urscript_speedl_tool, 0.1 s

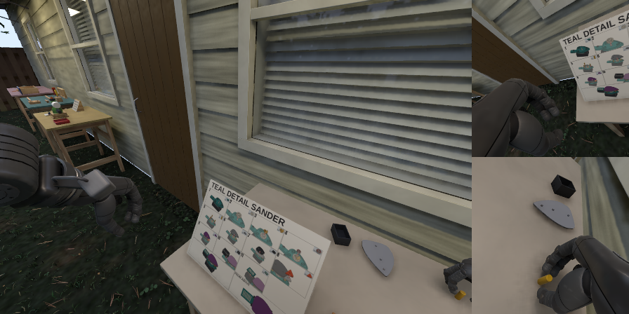R 648 584 279, 0 100 0, -64 0 77, 24, tips 15 27 124, 24 66 126, 6 66 125, -10 40 66, -21 39 59. L -225 290 266, 0 100 0, -17 0 -99, 19, tips 15 -30 124, 24 -63 125, 7 -64 125, -10 -41 66, -21 -39 60. Base. Camera 614, 0 46 89, 100 0 0

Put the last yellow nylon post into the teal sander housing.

speedl(in_tool([0.000, 0.000, 0.000, 0.00, 0.00, 0.00]), a=5) # right
rq_move(201) # right
set_thumb([0.000, 0.029, 0.000]) # right
set_index([0.000, -0.029, 0.000]) # right
set_middle([0.000, -0.019, 0.000]) # right
set_ring([0.000, 0.000, 0.000]) # right
set_little([0.000, 0.000, 0.000]) # right
speedl(in_tool([0.000, 0.000, 0.000, 0.00, 0.00, 0.00]), a=5) # left
rq_move(204) # left
set_thumb([0.000, 0.000, 0.000]) # left
set_index([0.000, 0.000, 0.000]) # left
set_middle([0.000, 0.000, 0.000]) # left
set_ring([0.000, 0.000, 0.000]) # left
set_little([0.000, 0.000, 0.000]) # left
set_base([0.000, 0.000, 0.00])
